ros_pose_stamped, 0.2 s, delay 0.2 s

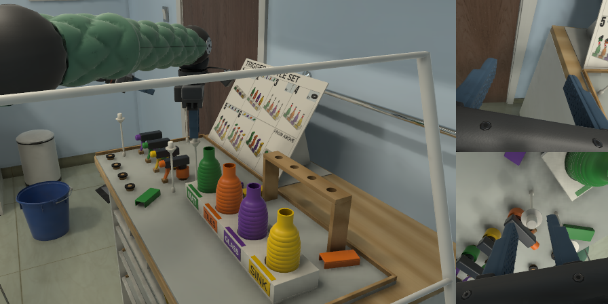R 786 3 159, -1 0 -100, -11 -99 0, 34. L 650 503 151, 91 11 -41, 12 -99 0, 78. Base. Camera 751 -969 498, 11 92 -38, 99 -12 0
right_pose: {position: {x: 0.7857, y: 0.0030, z: 0.1593}, orientation: {x: 0.998, y: -0.056, z: -0.004, w: 0.002}}
right_gripper: {position: 0.0344}
left_pose: {position: {x: 0.6496, y: 0.5030, z: 0.1513}, orientation: {x: -0.837, y: -0.050, z: -0.544, w: 0.032}}
left_gripper: {position: 0.0780}
base: {forward: 0.0000, left: 0.0000, turn_left: 0.000}

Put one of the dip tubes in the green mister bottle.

right_pose: {position: {x: 0.7860, y: 0.0032, z: 0.1447}, orientation: {x: 0.998, y: -0.056, z: -0.003, w: 0.002}}
left_pose: {position: {x: 0.6494, y: 0.5031, z: 0.1515}, orientation: {x: -0.837, y: -0.051, z: -0.543, w: 0.032}}
